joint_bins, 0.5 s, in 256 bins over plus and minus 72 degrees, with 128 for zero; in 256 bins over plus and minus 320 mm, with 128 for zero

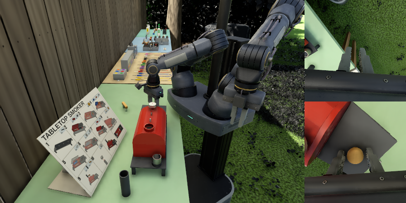R joints -85 77 -85 122 63 68 143, 334 -65 150, -1 0 -100, 12 -99 0, 43. L joints 17 -12 -7 114 -21 71 2, 272 389 298, 0 0 -100, -34 94 0, 16. Torso joints 575. Base. Camera 791 708 675, -44 -76 -48, -86 51 -1

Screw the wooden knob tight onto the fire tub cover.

130 111 139 128 115 112 50 100 128 128 128 128 128 128 128 36 128 128 128 128
